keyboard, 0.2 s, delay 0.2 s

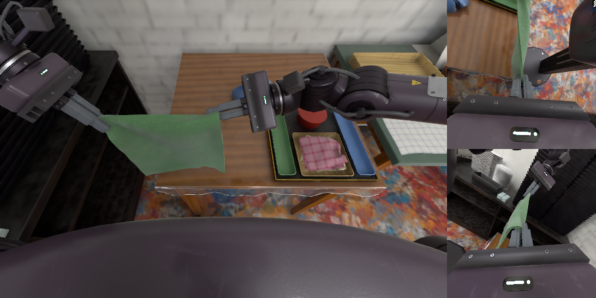R -23 284 246, -97 21 -12, -22 -56 80, 3. L -237 276 216, 52 84 -14, 8 -21 -97, 3. Base. Head 0 60. Camera 1251, 0 87 50, 100 0 0

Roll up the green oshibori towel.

-
